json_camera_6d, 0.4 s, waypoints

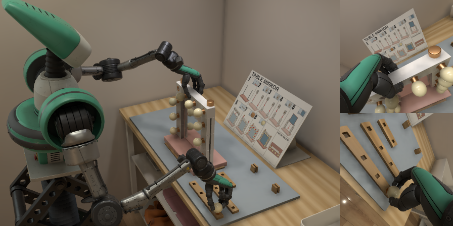R 167 326 1384, 4 99 17, 79 -13 59, 27, tips 15 25 124, 24 67 125, 6 67 125, -10 40 63, -21 39 57. L 96 -74 1606, 10 94 32, -91 22 -36, 30, tips 16 -28 123, 20 -73 126, 4 -74 127, -12 -75 122, -27 -74 109. Base. Camera 1026, -2 -87 -49
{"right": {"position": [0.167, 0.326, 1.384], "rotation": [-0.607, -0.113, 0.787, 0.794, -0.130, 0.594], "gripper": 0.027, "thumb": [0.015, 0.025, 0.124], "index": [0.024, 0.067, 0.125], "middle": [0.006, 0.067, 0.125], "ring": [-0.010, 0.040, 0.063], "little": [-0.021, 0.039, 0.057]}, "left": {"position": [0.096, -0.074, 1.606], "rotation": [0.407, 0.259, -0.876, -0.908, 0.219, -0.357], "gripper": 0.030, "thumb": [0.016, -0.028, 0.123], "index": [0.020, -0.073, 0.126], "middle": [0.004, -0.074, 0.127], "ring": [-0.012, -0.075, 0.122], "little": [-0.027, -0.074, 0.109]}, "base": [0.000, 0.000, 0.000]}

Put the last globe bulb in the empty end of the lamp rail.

{"right": {"position": [0.158, 0.296, 1.374], "rotation": [-0.593, -0.103, 0.799, 0.805, -0.118, 0.582], "gripper": 0.011, "thumb": [0.016, 0.042, 0.120], "index": [0.023, 0.060, 0.123], "middle": [0.006, 0.058, 0.122], "ring": [-0.010, 0.040, 0.059], "little": [-0.020, 0.039, 0.054]}, "left": {"position": [0.097, -0.074, 1.607], "rotation": [0.411, 0.259, -0.874, -0.906, 0.222, -0.360], "gripper": 0.015, "thumb": [0.020, -0.061, 0.109], "index": [0.020, -0.053, 0.121], "middle": [0.004, -0.063, 0.124], "ring": [-0.012, -0.073, 0.121], "little": [-0.027, -0.073, 0.109]}, "base": [0.000, 0.000, 0.000]}
